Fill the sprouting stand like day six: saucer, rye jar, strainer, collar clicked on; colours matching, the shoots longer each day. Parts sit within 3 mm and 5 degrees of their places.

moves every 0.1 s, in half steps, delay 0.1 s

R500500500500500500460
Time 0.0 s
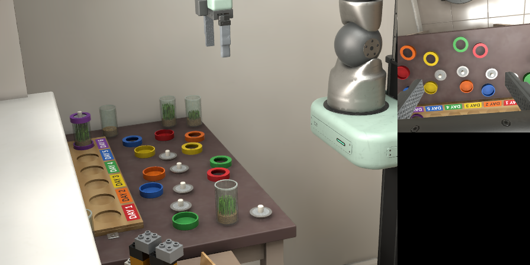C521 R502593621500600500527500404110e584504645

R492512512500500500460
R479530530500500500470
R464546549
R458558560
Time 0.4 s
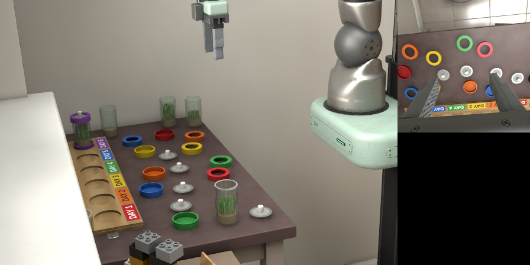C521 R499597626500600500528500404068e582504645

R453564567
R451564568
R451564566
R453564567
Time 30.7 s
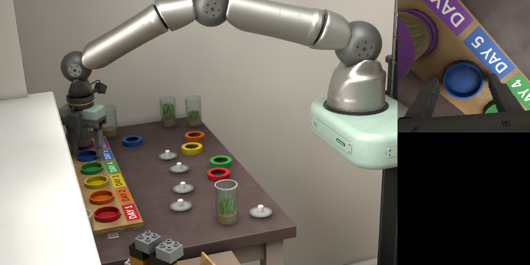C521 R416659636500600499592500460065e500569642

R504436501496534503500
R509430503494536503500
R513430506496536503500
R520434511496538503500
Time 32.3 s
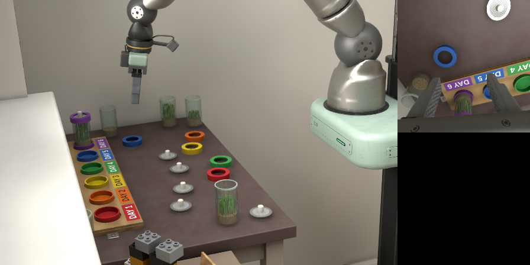C521 R449631658484599499503500400061e532524643

R537508560501538504500
R531510561501538504500
R528510566501536504500
R524510567503536506500
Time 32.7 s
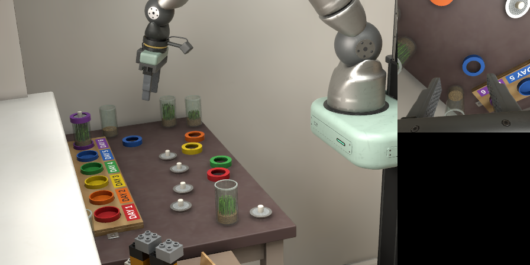C521 R457634672481598505474500403061e536521644

R521510569503538506500
R520510568503536504500
R521512569503536504500
R518514568503536504500
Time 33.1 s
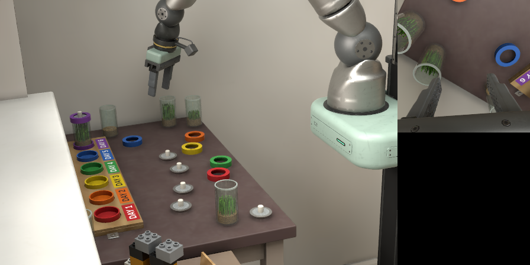C521 R462636687480597512448500415061e535521646

R516516564505536503500
R513518550505528503500
R510518531502518502500
R505510515500510500500
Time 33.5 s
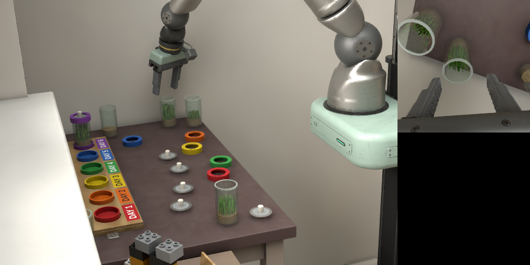C521 R465640699481596519429500429061e532524647

hold
hold
hold
R502528502
R504554501
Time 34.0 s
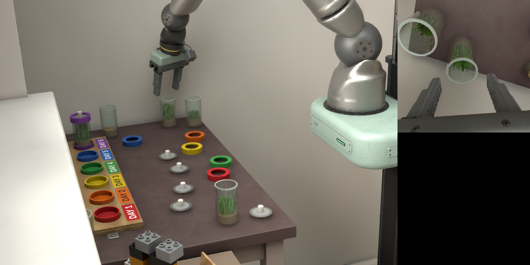C521 R465640701482596520427500431061e531525648

R502550502
R500532500
R500516500
hold
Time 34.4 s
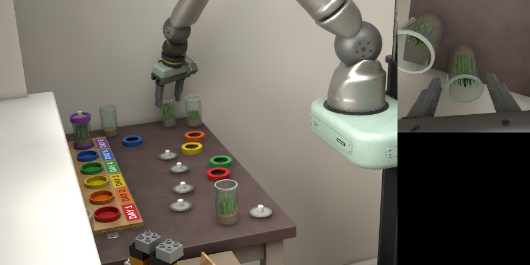C521 R466650701482596520427500431061e526529650

hold
R500500500500500500483
hold
hold
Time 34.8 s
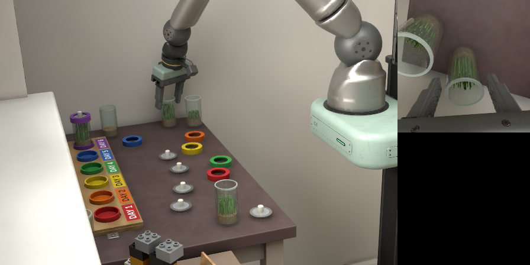C521 R466651701482596520427500431052e526529650

hold
hold
R500500498500500502496
hold
R500500500500500500500
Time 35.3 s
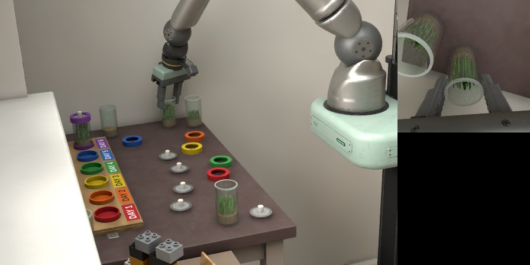C521 R466651701481596520427500431047e526529650

hold
R500496500
R495480493500496500500
R485466482500490500500
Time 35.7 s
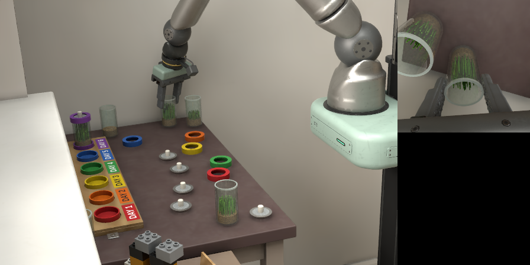C521 R466650701481596520428500431047e526529650

R468466459500480500500
R450474438500472500500
R440480427500468500500
R437484422500466500500
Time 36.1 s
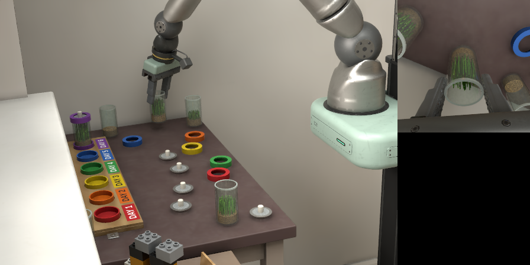C521 R457643690478596516441500420047e529527647

R437486422500464500500
R437486420500464502500
R439486421500464502500
R439488419500464500500
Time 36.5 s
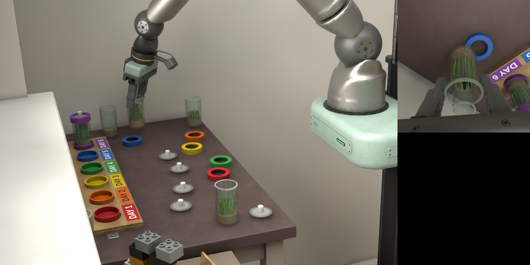C521 R443640672474596510465500406047e527529643

R437488420498464500500
R437488420498464500500
R439488421500464500500e474530482
R439494419500466500500
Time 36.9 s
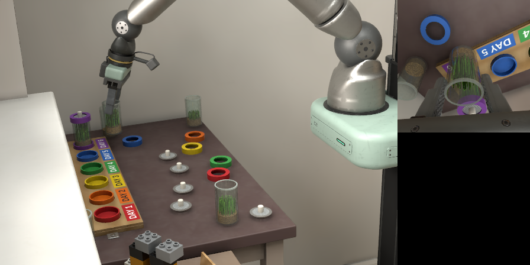C521 R429638655473596502492500400047e522533641

R442504423500466502500
R447516432500468502500
R463526452498476500500
R479530473498482500500
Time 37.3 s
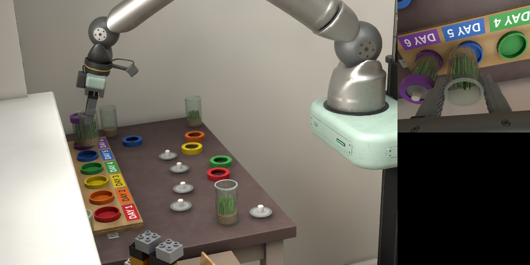C521 R417640638473596496517500401047e515542638

R492518491
R500506498
hold
hold
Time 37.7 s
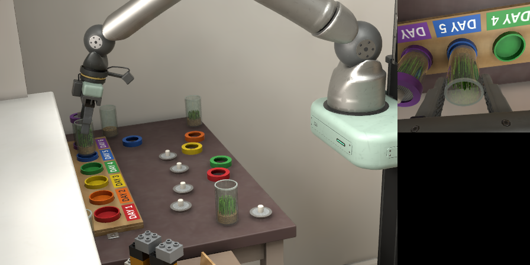C521 R415643636473596493523500403047e512546638

R498502502
R498506502
R498510500
R500512500
R500514500
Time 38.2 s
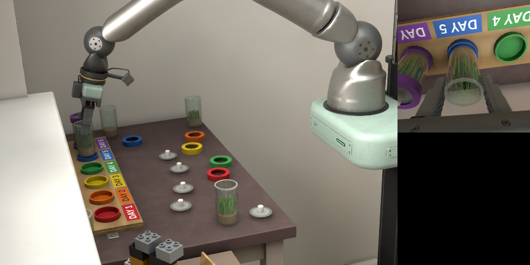C521 R415645636473596494523500403047e511547638

R500514500
R500508500
R502504500500500500511
hold
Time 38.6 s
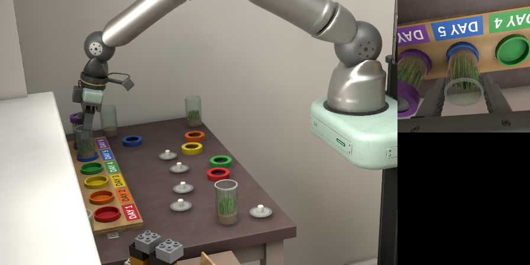C521 R415647636473596494523500403047e511548638

hold
hold
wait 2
R500474500
R500448502
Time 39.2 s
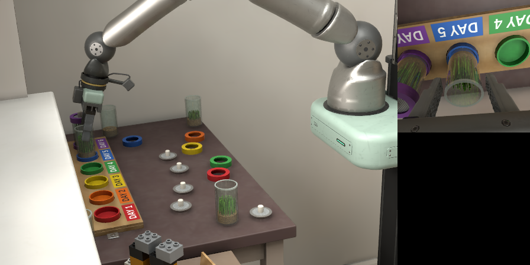C521 R415647636474596494523500403058e511548638

R502442514500508502500
R503454530501516504504
R507468552499522504500
R511480573499526504500
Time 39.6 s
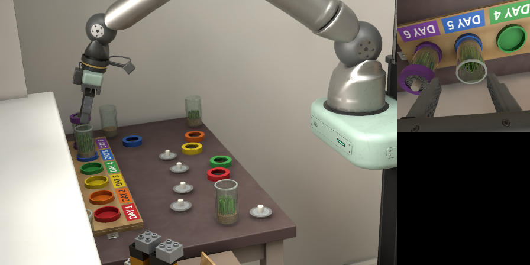C521 R416636641471596496515500401062e515542639

R514494591501530506500
R515502597501532506500
R516508599499532506500
R516510599501532506500
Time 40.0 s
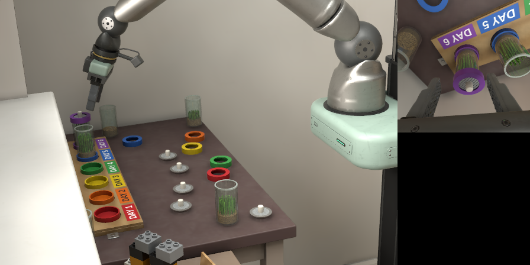C521 R419635661467594503491500400062e517538643

R517514596503532506500
R516518589501530506500
R510520569501524506500
R508520543503516504500
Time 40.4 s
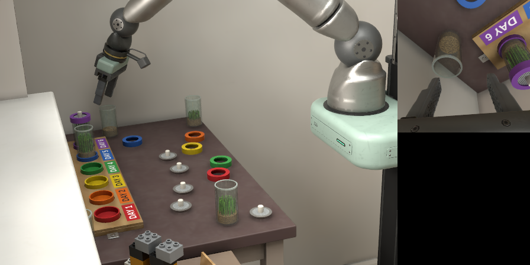C521 R423638682464593512468500405062e518538648

R504512520502508502500
hold
hold
hold
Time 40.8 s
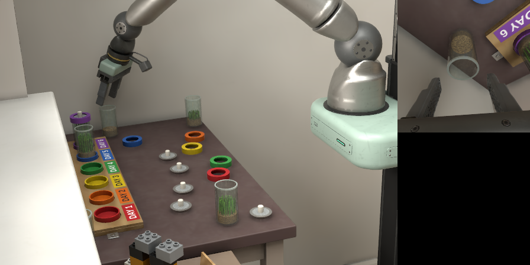C521 R423640686464592515463500407062e517539649

hold
R502530500
R502556500
R500552502
R500532502
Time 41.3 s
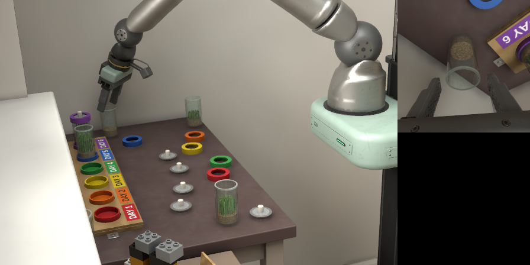C521 R423646685464592515463500407062e515542649

R502516500
R500506498
hold
R500500500500500500482
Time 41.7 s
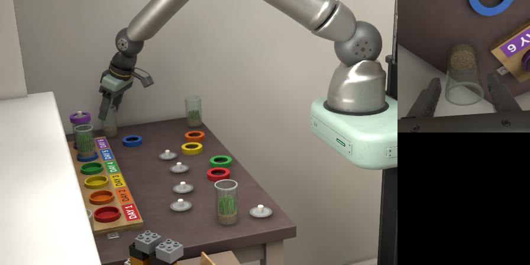C521 R424651686464592515463500407062e513544650

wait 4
R500500500500500500497
hold
hold
R501476496500498500500
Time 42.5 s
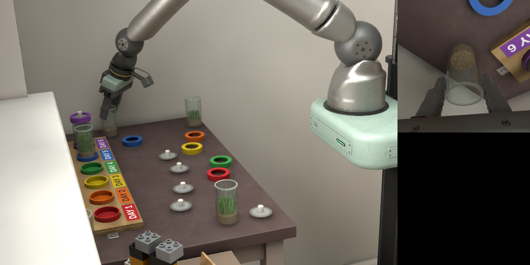C521 R424651686464592515463500407047e513544650

R505452485500496500500
R515448459500492500500
R527462432500490500500
R533474413500488500500
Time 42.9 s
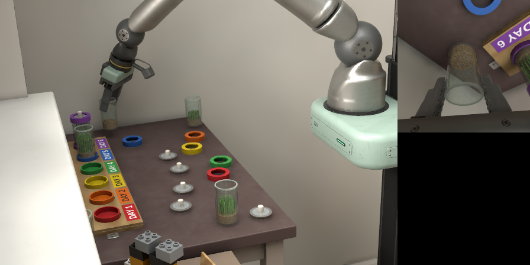C521 R425643681463592513466500406047e517538648

R538484406500486498500
R537494402500484498500
R537498400500484500500
R534500396500486500500
